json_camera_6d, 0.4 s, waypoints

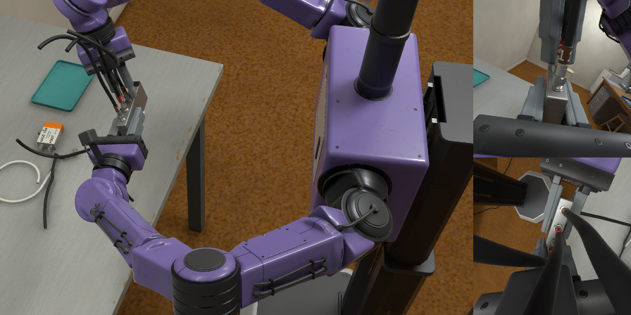R -217 -127 1242, 28 75 61, -92 39 -6, 16. L -209 -82 1263, 15 -77 62, 97 -2 -26, 24. Camera 2049, 4 -63 -78
{"right": {"position": [-0.217, -0.127, 1.242], "rotation": [0.282, 0.539, -0.793, -0.918, 0.391, -0.061], "gripper": 0.016}, "left": {"position": [-0.209, -0.082, 1.263], "rotation": [-0.212, -0.639, -0.739, 0.966, -0.024, -0.256], "gripper": 0.024}}

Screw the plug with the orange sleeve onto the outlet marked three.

{"right": {"position": [-0.217, -0.126, 1.241], "rotation": [0.054, 0.613, -0.788, -0.972, 0.215, 0.100], "gripper": 0.000}, "left": {"position": [-0.209, -0.083, 1.263], "rotation": [-0.214, -0.640, -0.738, 0.966, -0.026, -0.258], "gripper": 0.000}}
